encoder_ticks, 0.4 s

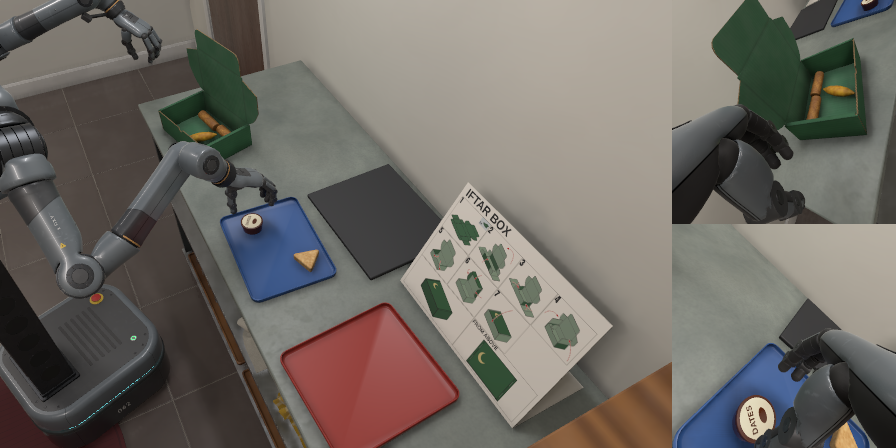R joints -15 44 19 126 38 -79 21, 455 -465 95, 0 -1 -100, 98 -22 0, 72, tips 16 2 124, 28 91 125, 6 91 125, -17 91 121. L joints 40 56 -23 106 82 -77 -16, 597 187 180, 0 -1 -100, -53 85 -1, 36, tips 17 -21 123, 26 -73 125, 6 -73 124, -15 -73 121. Torso joints 633. Base. Camera -158 -1345 1128, 50 47 -73, 69 -73 0
1879,2546,2262,3487,2476,1144,2285,72,16,2,124,28,91,125,6,91,125,-17,91,121,2507,2680,1786,3251,2979,1169,1868,36,17,-21,123,26,-73,125,6,-73,124,-15,-73,121,633,0,0,2048

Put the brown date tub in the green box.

1865,2528,2241,3469,2452,1181,2277,72,16,2,124,27,91,125,6,91,125,-17,91,121,2507,2680,1785,3250,2979,1169,1868,35,17,-21,123,26,-73,125,6,-72,124,-15,-73,121,633,0,0,2048
